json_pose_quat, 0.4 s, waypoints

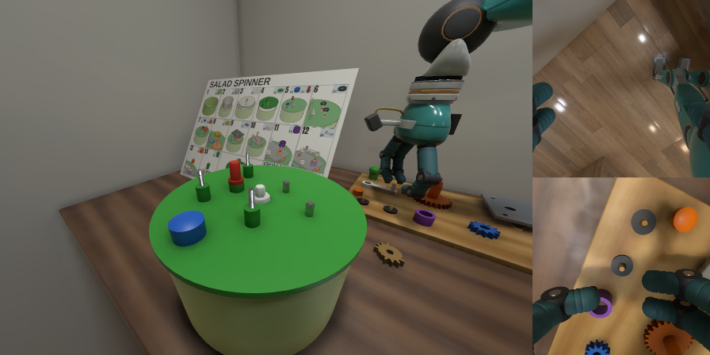R 424 -334 61, 0 1 -100, 91 -42 -1, 30, tips 0 -24 129, 12 23 131, -12 23 131. L 233 419 302, 1 0 -100, -1 -100 0, 112, tips 0 65 146, 12 -64 147, -12 -64 147. Base. Head -14 24. Camera 198 -22 215, 89 -22 -41, -24 -97 0
{"right": {"position": [0.424, -0.334, 0.061], "rotation": [0.005, -0.842, -0.539, -0.002], "gripper": 0.030, "thumb": [0.000, -0.024, 0.129], "index": [0.012, 0.023, 0.131], "middle": [-0.012, 0.023, 0.131]}, "left": {"position": [0.233, 0.419, 0.302], "rotation": [0.002, -1.000, 0.004, -0.007], "gripper": 0.112, "thumb": [0.000, 0.065, 0.146], "index": [0.012, -0.064, 0.147], "middle": [-0.012, -0.064, 0.147]}, "base": [0.000, 0.000, 0.000], "head": [-0.244, 0.421]}

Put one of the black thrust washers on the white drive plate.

{"right": {"position": [0.424, -0.334, 0.008], "rotation": [0.002, -0.842, -0.539, -0.004], "thumb": [0.000, -0.025, 0.129], "index": [0.012, 0.024, 0.131]}, "left": {"thumb": [0.000, 0.066, 0.146], "middle": [-0.012, -0.065, 0.147]}}
